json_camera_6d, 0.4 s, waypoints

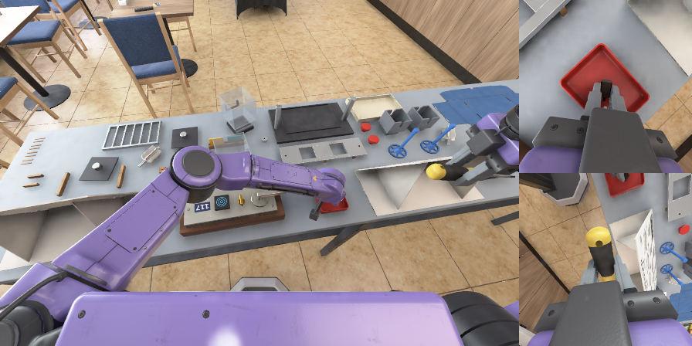R 421 0 429, 1 54 84, -1 -84 54, 31. L 246 76 726, 32 21 93, 71 59 -38, 19. Base. Head 0 57. Camera 679, 0 -54 -84
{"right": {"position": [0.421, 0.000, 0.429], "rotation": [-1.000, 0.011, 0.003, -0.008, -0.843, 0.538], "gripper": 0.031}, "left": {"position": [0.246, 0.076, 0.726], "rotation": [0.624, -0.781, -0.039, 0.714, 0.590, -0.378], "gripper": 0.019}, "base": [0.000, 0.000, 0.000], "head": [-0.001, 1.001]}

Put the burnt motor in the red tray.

{"right": {"position": [0.421, 0.000, 0.428], "rotation": [-1.000, 0.011, 0.003, -0.008, -0.843, 0.538], "gripper": 0.000}, "left": {"position": [0.245, 0.077, 0.728], "rotation": [0.622, -0.782, -0.041, 0.717, 0.590, -0.370], "gripper": 0.000}, "base": [0.000, 0.000, 0.001], "head": [0.002, 0.986]}
